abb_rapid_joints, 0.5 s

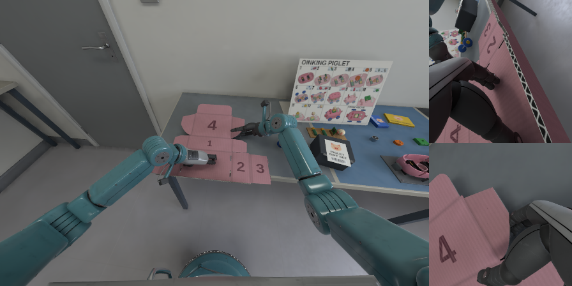R joints 44 12 -16 77 42 -70 90, 647 -111 807, 19 91 -38, 53 -42 -74, 61, tips 15 9 125, 21 85 125, 5 84 125. L joints 40 27 -47 107 46 -62 -40, 497 55 773, 38 1 -92, -10 99 -3, 96, tips 13 14 122, 20 -106 124, 4 -106 125. Torso joints 235. Base. Camera 174 -1 1284, 65 -1 -76, -2 -100 0
T_ROB_R: MoveAbsJ [43.9,12.0,-15.8,76.8,41.5,-70.3,89.7], vmax, fine, tool0;
T_ROB_R: g_MoveTo 60.6;
T_ROB_R: Set_thumb [14.7,8.7,124.7];
T_ROB_R: Set_index [20.9,85.0,125.3];
T_ROB_R: Set_middle [4.6,83.5,125.4];
T_ROB_L: MoveAbsJ [40.5,27.4,-46.7,107.3,46.4,-62.2,-40.3], vmax, fine, tool0;
T_ROB_L: g_MoveTo 96.0;
T_ROB_L: Set_thumb [13.1,13.6,122.4];
T_ROB_L: Set_index [20.0,-106.1,124.0];
T_ROB_L: Set_middle [3.8,-106.0,125.5];
Set_torso [234.5];
Set_base [0.0,0.0,0.0];

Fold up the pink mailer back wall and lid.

T_ROB_R: MoveAbsJ [43.9,12.8,-19.2,82.2,42.5,-69.7,90.6], vmax, fine, tool0;
T_ROB_R: g_MoveTo 61.0;
T_ROB_R: Set_thumb [14.9,8.7,124.8];
T_ROB_R: Set_index [20.8,83.0,125.3];
T_ROB_R: Set_middle [2.6,86.6,125.5];
T_ROB_L: MoveAbsJ [40.2,27.3,-47.2,106.2,46.2,-61.8,-40.9], vmax, fine, tool0;
T_ROB_L: g_MoveTo 90.4;
T_ROB_L: Set_thumb [17.1,11.6,123.4];
T_ROB_L: Set_index [22.8,-105.0,124.7];
T_ROB_L: Set_middle [3.7,-105.9,125.5];
Set_base [0.0,-0.2,0.0];
